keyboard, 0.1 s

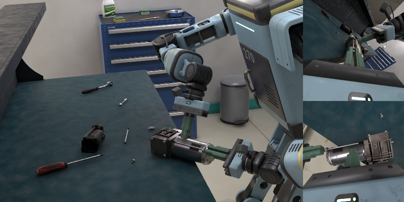R 79 612 1330, -27 90 -34, -81 -2 58, 0. L 153 629 1240, -81 -2 59, 53 -45 71, 7. Base. Camera 697, -2 34 94, 100 5 0

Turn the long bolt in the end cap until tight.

L> s1 i1 l1 z15
